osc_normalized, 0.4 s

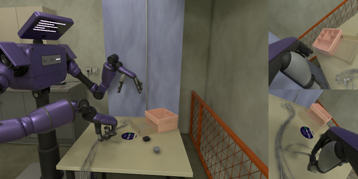R 619 -248 824, 6 6 -100, 75 66 9, 0, tips 29 71 195, 31 100 198, 11 78 113, -18 73 101, -38 72 92. L 705 293 1036, 0 0 -100, -100 0 0, 168, tips 26 18 216, 37 -182 218, 7 -183 219, -22 -184 213, -49 -181 180. Camera 920 -1317 1430, -10 97 -23, 99 10 -2

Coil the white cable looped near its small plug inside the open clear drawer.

[0.002, 0.014, 0.030, 0.000, 0.000, 0.000, 1.00, 0.000, 0.002, 0.000, 0.001, 0.000, 0.003, 0.000, 0.006, -0.020, 0.002, 0.011, -0.009, -0.002, 0.004, -0.017, 0.000, 0.000, 0.000, 0.000, 0.000, 0.000, -1.00, 0.000, 0.000, 0.000, 0.000, 0.000, 0.000, 0.000, 0.000, 0.000, 0.000, 0.000, 0.000, 0.000, 0.000, 0.000]
